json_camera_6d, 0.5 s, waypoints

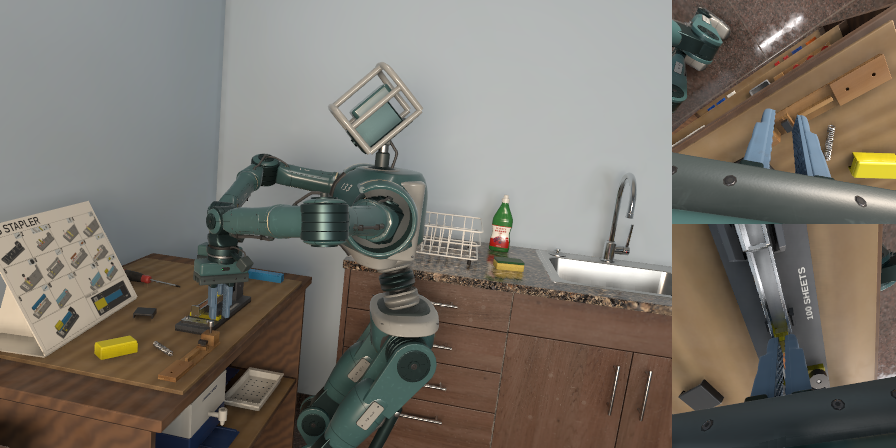R -318 176 1573, -8 98 18, 97 12 -21, 5. L -259 196 1296, -9 98 19, -85 2 -52, 20. Base. Camera 577, 9 -98 -19
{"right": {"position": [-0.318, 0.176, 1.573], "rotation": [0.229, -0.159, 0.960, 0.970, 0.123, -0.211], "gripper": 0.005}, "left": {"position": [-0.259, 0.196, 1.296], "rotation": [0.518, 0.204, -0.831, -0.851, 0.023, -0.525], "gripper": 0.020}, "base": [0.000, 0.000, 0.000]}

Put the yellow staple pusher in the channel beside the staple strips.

{"right": {"position": [-0.318, 0.176, 1.573], "rotation": [0.229, -0.159, 0.960, 0.970, 0.123, -0.211], "gripper": 0.020}, "left": {"position": [-0.259, 0.196, 1.296], "rotation": [0.518, 0.204, -0.831, -0.851, 0.023, -0.525], "gripper": 0.020}, "base": [0.000, 0.000, 0.000]}
